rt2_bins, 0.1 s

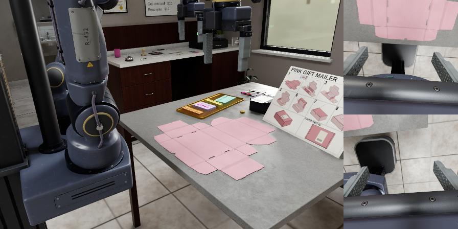R 352 -345 426, 0 0 -100, 0 -100 0, 110. L 514 20 445, 0 0 -100, 0 -100 0, 110. Base. Camera -77 -817 545, 47 80 -37, 85 -52 -4

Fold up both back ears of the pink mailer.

0 128 128 128 128 128 128 0 128 128 128 128 128 128 0 129 120 129
